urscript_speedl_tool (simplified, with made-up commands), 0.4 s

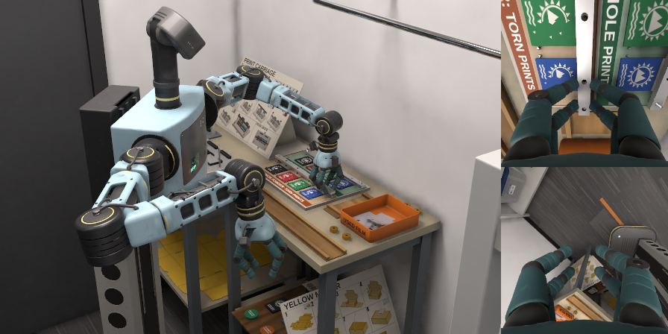R 14 827 1190, 17 98 -4, -96 17 23, 30, tips 19 -23 131, 19 23 131, -19 23 131, -19 -23 131. L 227 992 1875, 0 100 1, 86 0 50, 11, tips 18 13 130, 19 -14 131, -19 -14 131, -19 13 131. Base. Camera 1018, -1 44 90, 100 2 0

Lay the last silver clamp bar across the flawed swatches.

right: speedl(in_tool([0.000, 0.000, 0.000, 0.00, 0.00, 0.00]), a=5)
right: rq_move(186)
right: set_thumb([0.000, 0.000, 0.000])
right: set_index([0.000, 0.000, 0.000])
right: set_middle([0.000, 0.000, 0.000])
right: set_ring([0.000, 0.000, 0.000])
left: speedl(in_tool([0.000, 0.000, 0.015, 0.00, 0.00, 0.00]), a=5)
left: rq_move(255)
left: set_thumb([0.000, 0.000, 0.000])
left: set_index([0.000, 0.000, 0.000])
left: set_middle([0.000, 0.000, 0.000])
left: set_ring([0.000, 0.000, 0.000])
set_base([0.000, 0.000, 0.000])
